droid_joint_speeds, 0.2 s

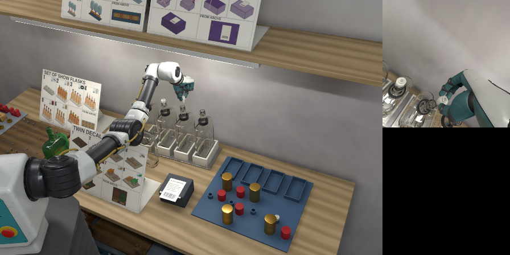R joints 65 25 42 6 -73 8, 653 -519 347, 0 0 -100, 89 -45 0, 13, tips 14 32 124, 25 58 126, 6 60 125, -10 43 56, -22 42 51. Torso joints 451. Base. Camera -723 -587 1328, 76 2 -65, -4 -100 -8

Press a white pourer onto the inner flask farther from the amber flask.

[-0.12, -0.02, 0.04, 0.01, 0.08, 0.04, 1.00, 0.000, 0.000, 0.000, 0.000, 0.000, 0.000, 0.000, 0.000, 0.000, 0.000, 0.000, 0.000, 0.000, 0.000, 0.000, 0.000, 0.000, 0.000, 0.00]
